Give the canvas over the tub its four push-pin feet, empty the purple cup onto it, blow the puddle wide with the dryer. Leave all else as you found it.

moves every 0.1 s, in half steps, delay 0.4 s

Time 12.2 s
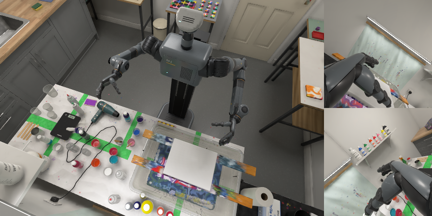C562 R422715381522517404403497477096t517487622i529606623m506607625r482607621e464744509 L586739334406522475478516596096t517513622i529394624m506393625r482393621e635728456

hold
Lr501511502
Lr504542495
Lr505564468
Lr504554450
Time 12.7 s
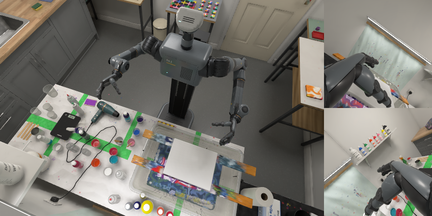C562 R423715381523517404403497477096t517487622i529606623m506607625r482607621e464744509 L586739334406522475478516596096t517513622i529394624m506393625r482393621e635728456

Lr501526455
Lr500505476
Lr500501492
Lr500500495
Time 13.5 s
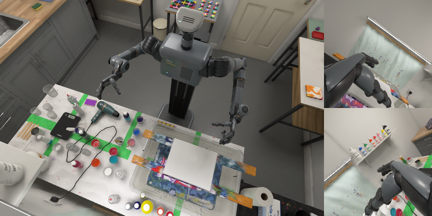C562 R423715381523517404403497477096t517487622i529606623m506607625r482607621e464744509 L586739334406522475478516596096t517513622i529394624m506393625r487461569e635728456

L487478510475504460500e479518511
L487480513472504451500e477518510
L494488511470500444500e473518512
L502496507470498438500e470520512
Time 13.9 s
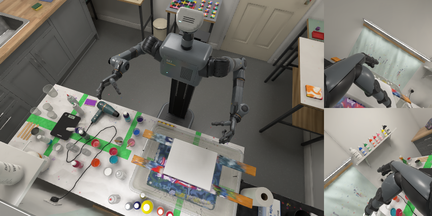C562 R423715381523517404403497477096t517487622i529606623m506607625r482607621e464744509 L585737335409531473482527594096t517513622i529394623m506393625r487460567e633730457

L512502504472496435500e469520511
L523510500479492436500e469518511
L532512497484488439500e470516509
L535512497488488447500e474514508
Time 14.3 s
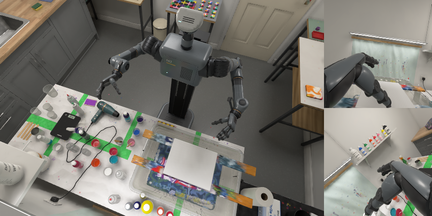C562 R423715381523517404403497477096t517487622i529606623m506607625r482607621e464744509 L584736337425556466497549587096t517513622i529394623m506393625r487460567e629733459

L532510497492490458500e481510505
L527506498495492471500e488506503
L517504498498494483500e493502502
hold
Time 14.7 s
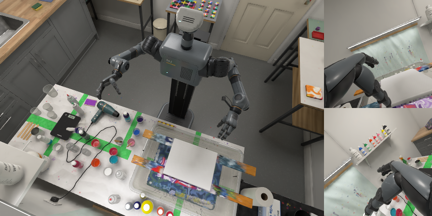C562 R423715381523517404403497477096t517487622i529606623m506607625r482607621e464744509 L591738337460578451517558579096t517513622i529394623m506393625r487460567e622737462

hold
hold
Le510490503
Le525474507
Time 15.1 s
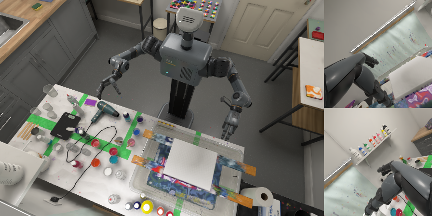C562 R423715381523517404403497477096t517487622i529606623m506607625r482607621e464744509 L596740336478582447524557579096t517513622i529394623m506393625r487460567e619738463

Le533464506
R506498495496496482500t500504501i500496501m500495500r500495500 L486502502499504507500t500495501i500504501m500505500
R517494485487488445500t500510502i499490501m500489500r501490500 L454506500501508521500t500490502i499510501m500511500
R523492477482482415500t500511501i499489501m500488500r501488500 L431508497504510531500t500487502i499511501m500512500
R525492474481480404500t500512501i499488500m500488500r501489500 L421510497506512535500t500488501i499512500m500512500
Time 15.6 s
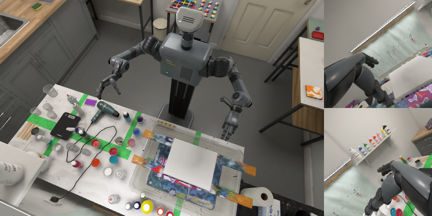C562 R423715381523517404403497477096t517487622i529606623m506607625r482607621e464744509 L596740336478582447524557579096t517513622i529394623m506393625r487460567e622736463

R527492475481480404500t500511500i499488500m500488500r501488500 L423512498506512535500i499511500m500512500
R527488475484480404500t500512500i499488500m500488500r501488500 L425510502507512533500i499512500m500512500
R524486478487480403500t500512500i499488500m500488500r501488500 L425508505507512533500i499512500m500512500
R522486479488478405500t500504500i500498500m500499500r501494500 L425508505507512533500t500498498i499512500m500512500e484524485
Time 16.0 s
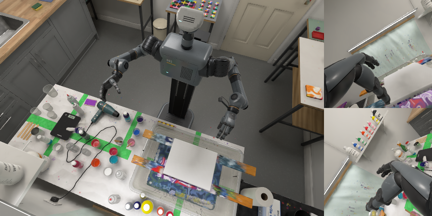C562 R427713378534494406414537466082t517497624i528595625m506596625r483596621e463749502 L585741336461578450518559578083t517503624i528405625m506404625r487460567e621738461

R516484479491478404500t501522497i499488499m500494499r500495500 L424508507508510532500t500492499i500505500m500505500e484522488
R512484479495478405500t500501500i500498500m500496500 L423508508508510532500t500490500i500505500m500505500e481520488
R509484479498476405500t500502500i500498500 L423508511509510530500t500489500m500503500e495512486
R509484479498476405500 L425508515511510529500t500497500m500502500e497510488
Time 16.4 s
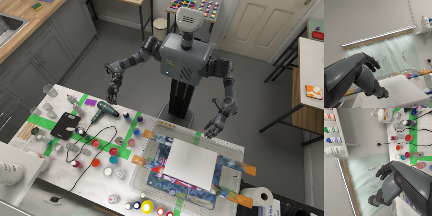C562 R432709373531461413458576451057t517509624i527582625m506583625r484583621e463754495 L569743337441569458511559580063t517497624i527417625m506417625r487460567e618743459

R507484478501474404500 L427508519512510527500t501479497i499512498m500511497r500500498
R503486477504472404500 L426506521512510527500t500498500i500501500m500501500r500501500e487514490
R498488476505472405500 L424506522513510525500t500499500r500500501e495512486
R496490476507472407500 L426510526514510521500t499505501i501494501r500500501e493510489
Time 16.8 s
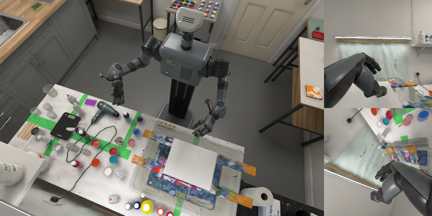C562 R434705368504441420535576446045t517517624i526577625m506578625r485579621e462759484 L549744339421553468503555584045t517486624i526425625m506425625r487460567e615747455

R497490475510470406500 L428510530515508519500e499508489
R495494471513468406500 L431512533515508519500t500499500m500499500e497508490
R495496468514468407500 L432514536515508517500t500499500e488508496
R493498467516468408500 L432514538516508512500e485508496
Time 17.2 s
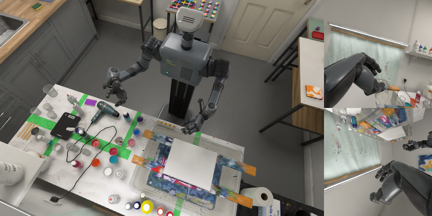C562 R433702363479449416586530460045t517516624i526578625m506578625r485579621e461761476 L532746344410539479499546589037t517481623i526428625m506427624r487460567e612750453

R491502465516468408500 L435516541517508511500e503508487
R494506462518468408500 L438518543517508508500e513508480
R496510459520466409500 L442522546516508505500e515506474
R496514456522466410500 L443522550516508502500e542508439
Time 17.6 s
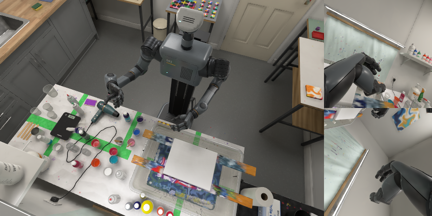C562 R431702356472476407592465481045t517516624i526578625m506578625r485579621e458762469 L516748352405528488499536593038t517481624i526426625m506426625r487460567e610752452

R498518453523468409500 L447526552514508498500e563510402
R502522451527468410500 L452532552514508495500e548510406
R507526449529468411500 L458536551513508493500
R509530449530468412500 L461538556513506487500
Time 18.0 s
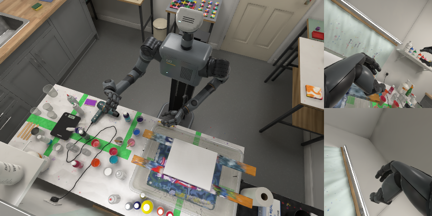C562 R430705347490504401551414491045t517516624i526578625m506578625r485579621e454761464 L503752362403523496502523597038t517480624i526426625m506426625r487460567e615754445

R512536451533470412500 L466540560509506485500
R518540451538472413500 L472544559508508481500
R528546448542472414500 L480546555507508478500
R538552448545472416500 L488550551504506475500e497506478
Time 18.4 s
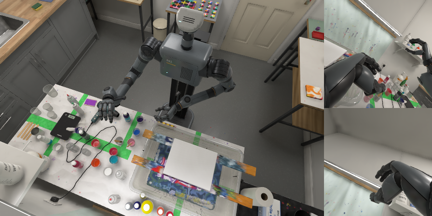C562 R432710337518519404496402480045t517516624i526578625m506578625r485579621e449759462 L493758372404526504508514599038t517480624i526426625m506426625r487460567e621755431

R545556452548474418500 L493552548502506474500
R552560459554476421500 L501554544501506470500
R563562468559476424500 L509556540499506466500
R572566475564476428500 L519556535495506464500
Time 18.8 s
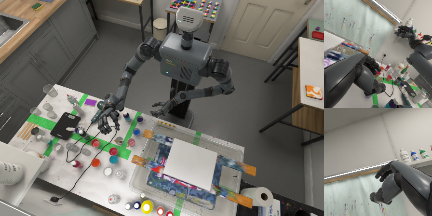C562 R438721325556518419441440446045t517516624i526578625m506578625r485579621e435750459 L487769387409541511514506599038t517480624i526426625m506426625r487460567e619757426

R576566483566478435500 L525554527495506464500e500502487
R574560497565480446500 L528548519494506465500
R570556504561482454500 L529542512495506468500
R553542511547486468500 L522530507496504476500
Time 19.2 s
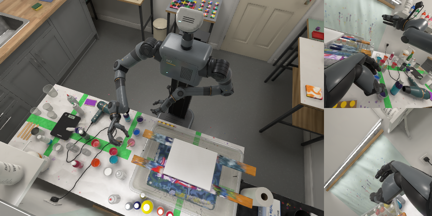C562 R448732317575508434434498425045t517516624i526578625m506578625r485579621e425740455 L488781395420558514519502598038t517480624i526426625m506426625r487460567e619758425

R533524513531490483500 L516518502497502485500
R526514512523492490500e491438473 L513512500496500489500
R524514511522494492500 L512510501497500490500
R527516511522494492500 L512510501497502490500
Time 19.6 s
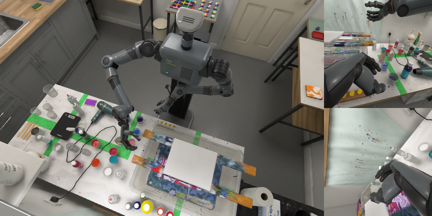C562 R464745315584498447458559431045t517516624i526578625m506578625r485579621e413717444 L494792400438578514523501597038t517480624i526426625m506426625r487460567e619758423

R519516508522496492500e505430458 L513510500497502490500
R516516505519496492500e504464475 L514512498499500489500e503500500
R523516510520494490500e503508492 L513512500499500489500e500500497
R542522518531490486500e506540492 L520516498495502484500
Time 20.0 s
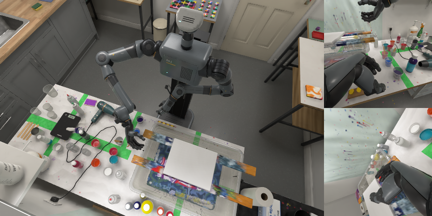C562 R471750318587498451470577444045t517516624i526578625m506578625r485579621e411700435 L498796401447584512524501597038t517480624i526426625m506426625r487460567e619758423

R568536527552484479500e514542473 L538528494492504471500
R590550524563482478500e524538450 L553538491491504463500
R601550507556484480500e537538430 L562538485491504460500
R605552483541488486500e550540420 L565536482489504459500
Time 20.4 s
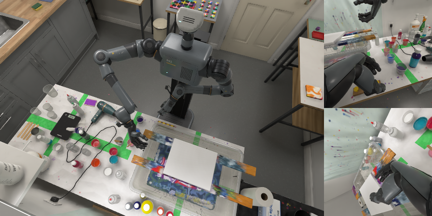C562 R475753320588498453477585454045t517516624i526578625m506578625r485579621e411696432 L501798400453588511525501597038t517480624i526426625m506426625r487460567e619758423

R604550454522494494500e564540411 L566532478488502460500
R584540451508498499500e561528425 L553522481490502467500
R541518474503500500500 L526510490
R508504493
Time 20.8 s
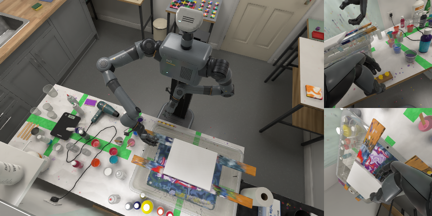C562 R494762324593499464497599489045t517516624i526578625m506578625r485579621e416705422 L512806398477597506528500596038t517480624i526426625m506426625r487460567e620757422

L498500503
hold
hold
hold
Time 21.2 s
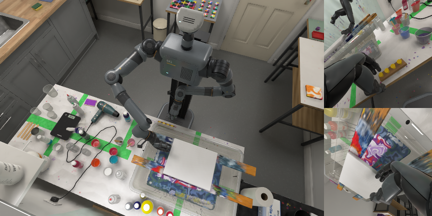C562 R511770316594500467501600501045t517516624i526578625m506578625r485579621e427712407 L524811394499600500530500595038t517480624i526426625m506426625r487460567e621757421

hold
R477514490
R460528479
R472544478500498500500
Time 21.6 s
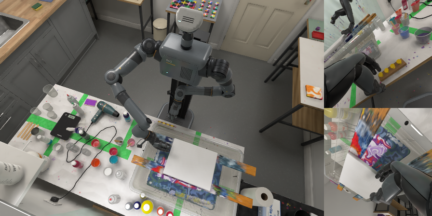C562 R511770316594500466500600500045t517516624i526578625m506578625r485579621e427712407 L523811394499600500530500595038t517480624i526426625m506426625r487460567e621757421

R497554478
R522546479
R540528481
R549512482
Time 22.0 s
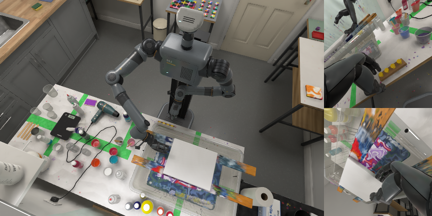C562 R506773314594500466500600500045t517516624i526578625m506578625r485579621e428715408 L523811394499600500530500595038t517480624i526426625m506426625r487460567e621757421

R547504486
R527500491
hold
hold
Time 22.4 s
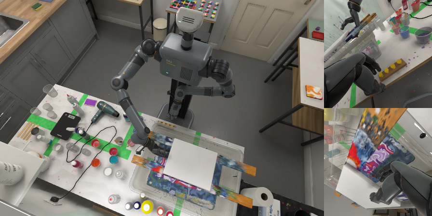C562 R510783309595500468501600500045t517516624i526578625m506578625r485579621e436721404 L523811394499600500530500595038t517480624i526426625m506426625r487460567e621757421

hold
hold
Rt500502500i500497500m500497500r500497500
Rt500504500i500495500m500495500r500495500
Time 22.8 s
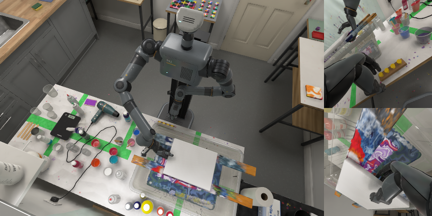C562 R516783307594500467500600500045t517516624i526578625m506578625r485579621e440722401 L523811394499600500530500595038t517480624i526426625m506426625r487460567e621757421

Rm500495500r500495500
R500500500t500504500i500495500m500495500r500495500
Rt500504500i500495500m500495500r500495500
Rt500504500i500495500m500495500r500495500
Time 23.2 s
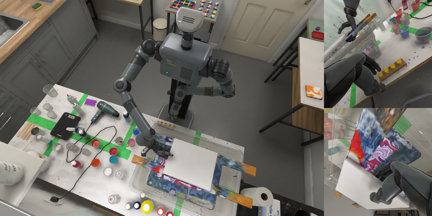C562 R516783307594500467500600500041t517518624i526576625m506575625r485576621e440722401 L523811394499600500530500595038t517480624i526426625m506426625r487460567e621757421

Rt500504500i500495500m500495500r500495500
Rt500504500i500495500m500495500r500495500
Rt500505500i500495500m500495500r500495500
Rt500505500i499495500m500495500r500495500
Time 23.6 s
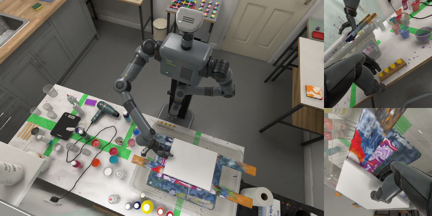C562 R516783307594500467500600500032t517522624i526570625m506570625r485571621e440722401 L523811394499600500530500595038t517480624i526426625m506426625r487460567e621757421

Rt500505500i499495500m500495500r500494500
Rt500505500i499494500m500499500r500494500
Rt499505500i499494500m500501500r501494500
Rt500501500i500498500m500499500r500499500
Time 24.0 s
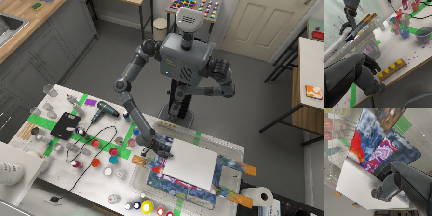C562 R516783307594500467500600500021t517526624i525564625m506564625r486565621e440722401 L523811394499600500530500595038t517480624i526426625m506426625r487460567e621757421

Rt502522492i499488495m500492497r500495498
Rt506542478i498476488m500485494r501492497
R500494500499500502500t509553464i497468481m500482491r501490496
R502468501495500504500t509551465
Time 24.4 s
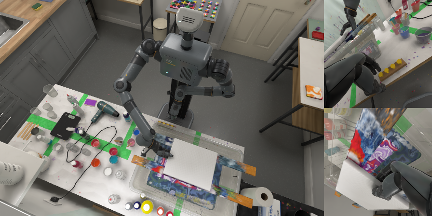C562 R516783307594500467500600500015t517530624i525560626m506563625r486560622e440722401 L523811394499600500530500595038t517480624i526426625m506426625r487460567e621757421

R504438501489502504500t510551464i497467481m500482491r501490496e471450498
R506414499478502508500
R507402501469500514500
R510408503465498516500
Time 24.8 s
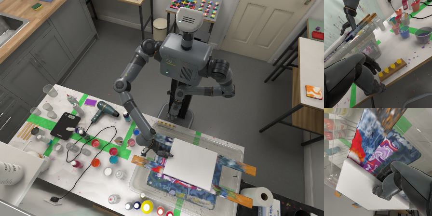C562 R516781307594501467499600498010t517533623i525559625m506559624r486559621e438720401 L523811394499600500530500595038t517480624i526426625m506426625r487460567e621757421

R512420501465498516500
R513430500465498516500
R514438501463496515500e485502516
R514446501463496515500e481556528 Le499500502
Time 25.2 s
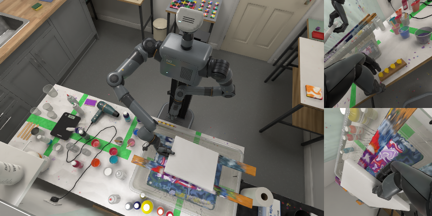C562 R517764306594504466489598481010t517533623i525559624m506559624r486558621e433707400 L523811394499600500530500595038t517480624i526426625m506426625r487460567e621757421

R507444498461496518500e485574529
R509434495453496522500t509552464r500493498e493580528
R513428493446494527500e506584525
R515434494445492528500e515580519
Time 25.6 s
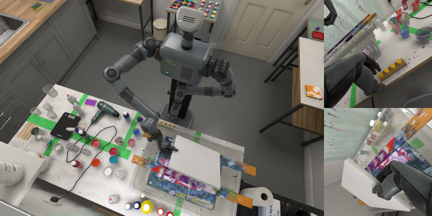C562 R520749306594509467476587456010t517533623i525559625m506558624r486557620e430696401 L523811394499600500530500595038t517480624i526426625m506426625r487460567e621756421

R514442495445490528500e517564514
R511450496447488529500
R511456496448488528500m500484493
R514460495448486528500
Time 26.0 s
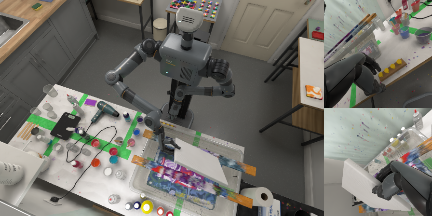C562 R522736305593517467463560429010t517533623i525559625m506558624r486558621e428711406 L523811394499600500530500595038t517480624i526426625m506426625r487460567e621757421

R517466498449482529500
R517468498451480530500
R515468497451480530500
R514470495451478530500
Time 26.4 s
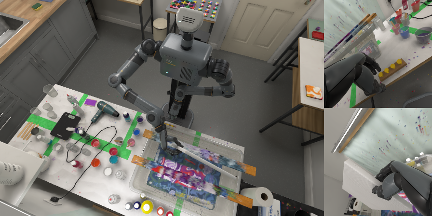C562 R525726304590527467462519410010t517533623i525559625m506558624r486558621e431720407 L523811394499600500530500595038t517480624i526426625m506426625r487460567e621757421

R514478495454476530500
R514488495454476530500m500483492r501491496
R514500495454474530500
R515510497455470531500
